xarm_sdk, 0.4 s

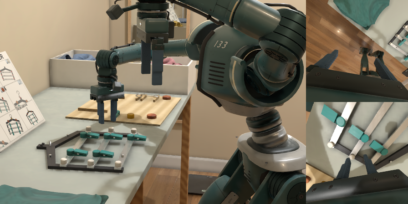R 395 -292 66, 1 0 -100, 88 48 1, 39. L 371 330 346, 0 0 -100, 0 -100 0, 110. Base. Camera 585 1377 556, -20 -95 -25, -98 20 2
right.set_servo_cartesian([395.2, -292.0, 65.8, 179.7, 0.1, 118.6])
right.set_gripper_position(304)
left.set_servo_cartesian([370.9, 329.9, 346.2, 179.9, 0.0, 0.0])
left.set_gripper_position(850)
base.move(0.0, 0.0, 0.0)

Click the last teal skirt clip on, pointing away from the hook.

right.set_servo_cartesian([368.1, -394.0, 63.6, 180.0, 0.3, 100.8])
left.set_servo_cartesian([370.8, 330.0, 346.3, 180.0, 0.0, 0.0])
base.move(-0.1, -0.1, 0.0)
